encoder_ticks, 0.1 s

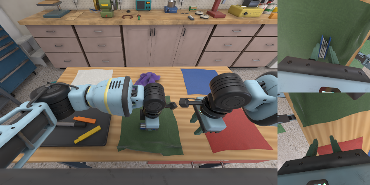R joints 99 57 -80 135 84 -94 -12, 349 -226 950, 0 -1 -100, 100 -1 0, 40. L joints 95 6 -89 100 73 -92 2, 384 -51 883, 0 -1 -100, -100 1 0, 27. Torso joints 446. Base. Head 0 49. Camera 169 0 1357, 66 0 -75, 0 -100 0
3170,2700,1133,3587,3000,974,1909,40,3131,2120,1040,3184,2883,1002,2074,27,446,0,0,2048,2047,2602

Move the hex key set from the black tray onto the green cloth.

3170,2700,1133,3587,3000,974,1909,40,3130,2120,1038,3183,2881,1004,2074,0,446,0,0,2048,2048,2601
